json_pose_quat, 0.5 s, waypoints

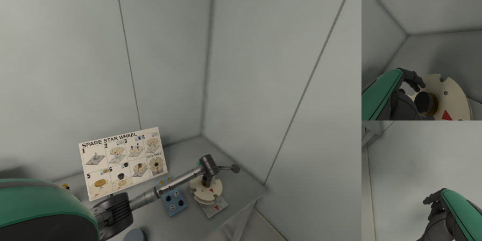R 211 -566 1134, 17 -33 -93, 98 15 13, 64, tips 15 -7 124, 15 101 125, 6 44 74, -10 41 66, -21 39 60. L 523 126 960, 1 -2 -100, -93 -36 0, 56, tips 15 -11 124, 24 -82 125, 6 -82 125, -10 -40 66, -22 -39 59. Base. Head 28 25. Camera 87 43 1488, 80 42 -43, 47 -88 -1
{"right": {"position": [0.211, -0.566, 1.134], "rotation": [0.178, 0.647, 0.738, -0.069], "gripper": 0.064, "thumb": [0.015, -0.007, 0.124], "index": [0.015, 0.101, 0.125], "middle": [0.006, 0.044, 0.074], "ring": [-0.010, 0.041, 0.066], "little": [-0.021, 0.039, 0.060]}, "left": {"position": [0.523, 0.126, 0.960], "rotation": [0.004, 0.826, -0.564, 0.009], "gripper": 0.056, "thumb": [0.015, -0.011, 0.124], "index": [0.024, -0.082, 0.125], "middle": [0.006, -0.082, 0.125], "ring": [-0.010, -0.040, 0.066], "little": [-0.022, -0.039, 0.059]}, "base": [0.000, 0.000, 0.000], "head": [0.488, 0.436]}

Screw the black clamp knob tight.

{"right": {"position": [0.212, -0.566, 1.134], "thumb": [0.015, -0.008, 0.124], "ring": [-0.010, 0.041, 0.065]}, "left": {"position": [0.524, 0.127, 0.959], "rotation": [0.005, 0.997, -0.081, 0.005], "little": [-0.021, -0.040, 0.059]}}
